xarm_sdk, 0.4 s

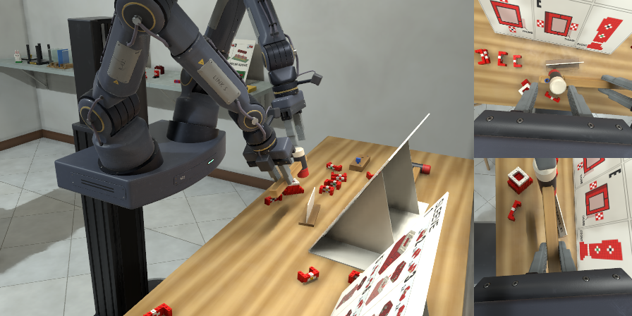R 437 -12 134, 23 48 -85, 96 1 27, 19. L 420 116 199, 31 0 -95, 2 -100 1, 50. Base. Camera 812 -949 575, -44 82 -36, 88 48 1
right.set_servo_cartesian([436.6, -12.1, 133.7, 162.5, -27.6, 98.6])
right.set_gripper_position(146)
left.set_servo_cartesian([419.5, 115.6, 199.1, 179.4, -18.0, 1.5])
left.set_gripper_position(390)
base.move(0.0, 0.0, 0.0)

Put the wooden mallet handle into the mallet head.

right.set_servo_cartesian([429.6, -74.0, 104.5, 171.4, -34.1, 95.2])
right.set_gripper_position(11)
left.set_servo_cartesian([437.8, 208.0, 182.1, 169.3, -9.9, 22.9])
